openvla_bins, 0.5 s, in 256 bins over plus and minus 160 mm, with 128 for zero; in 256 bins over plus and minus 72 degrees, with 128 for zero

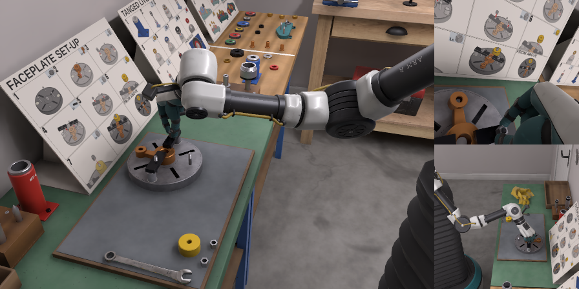R -110 -33 973, -1 81 58, -57 -48 67, 0, tips 14 37 125, 17 59 125, 6 45 63, -10 43 56, -22 42 51. Base. Camera 633, 0 -81 -58

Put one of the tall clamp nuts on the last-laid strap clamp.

126 128 128 128 196 177 0 129 128 128 128 128 128 128 128 128 128 128 128 128 128 128 128 128 128
